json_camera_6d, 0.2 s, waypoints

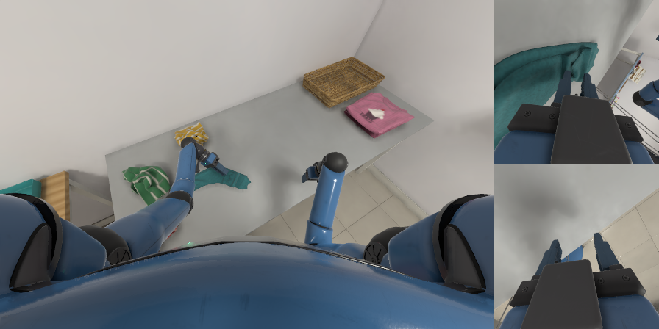R 302 70 776, 0 34 94, 100 0 0, 60. L -122 40 875, 69 60 41, 59 -15 -79, 22. Base. Head 0 60. Camera 1626, 0 -50 -87
{"right": {"position": [0.302, 0.070, 0.776], "rotation": [0.004, -0.941, 0.340, 1.000, 0.003, -0.004], "gripper": 0.060}, "left": {"position": [-0.122, 0.040, 0.875], "rotation": [0.412, -0.787, 0.459, 0.594, -0.150, -0.790], "gripper": 0.022}, "base": [0.000, 0.000, 0.000], "head": [0.002, 1.048]}

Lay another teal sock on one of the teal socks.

{"right": {"position": [0.302, 0.070, 0.776], "rotation": [0.005, -0.941, 0.339, 1.000, 0.003, -0.004], "gripper": 0.060}, "left": {"position": [-0.122, 0.037, 0.869], "rotation": [0.411, -0.787, 0.461, 0.639, -0.111, -0.761], "gripper": 0.050}, "base": [0.000, 0.000, 0.000], "head": [0.003, 1.048]}
